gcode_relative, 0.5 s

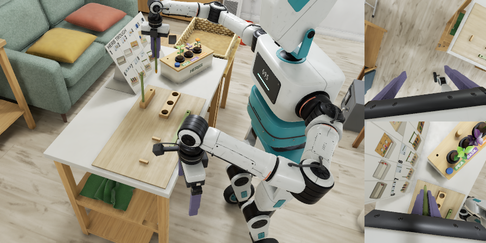R 464 -534 1010, 1 1 -100, -93 37 0, 12. L 504 327 1088, 0 0 -100, 0 -100 0, 128. Base. Camera 660 810 1874, -18 -69 -70, -98 22 4

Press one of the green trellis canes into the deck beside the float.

T1 G91 G1 X-74.3 Y-92.9 Z19.5 A0.0 B0.0 C0.0 S0.0
